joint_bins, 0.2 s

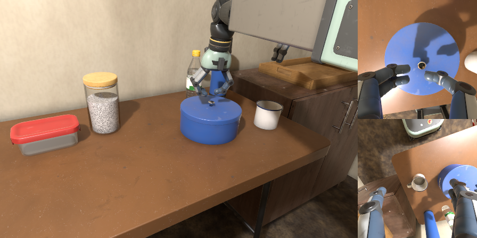R joints 6 102 143 0 -102 -81, 597 -224 266, 0 0 -100, 25 97 0, 126, tips 0 -75 146, 12 74 147, -12 74 147. L joints -16 88 256 -2 -82 89, 730 -17 130, 12 0 -99, -29 -96 -3, 25, tips 0 21 128, 12 -20 129, -12 -22 130. Torso joints 624. Camera 163 433 412, 76 -46 -46, -50 -87 4

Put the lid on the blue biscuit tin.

128 128 128 128 128 128 255 128 128 128 128 128 128 128 128 128 137 136 117 129 120 119 59 128 129 129 128 126 129 128 127 129 128
